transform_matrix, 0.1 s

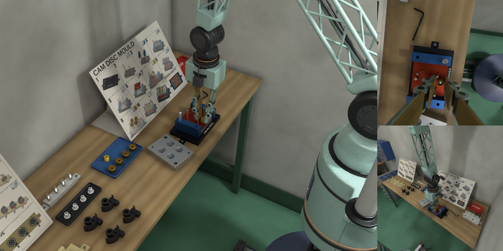R 593 -70 75, 0 1 -100, -100 0 0, 24. Camera 54 994 1122, 36 -64 -68, -87 -50 1
matrix: -0.002 -1.000 0.004 0.593 -1.000 0.002 0.005 -0.070 -0.005 -0.004 -1.000 0.075; gripper: 0.024

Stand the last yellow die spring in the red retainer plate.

matrix: 0.016 -1.000 0.004 0.593 -1.000 -0.016 0.005 -0.069 -0.005 -0.004 -1.000 0.108
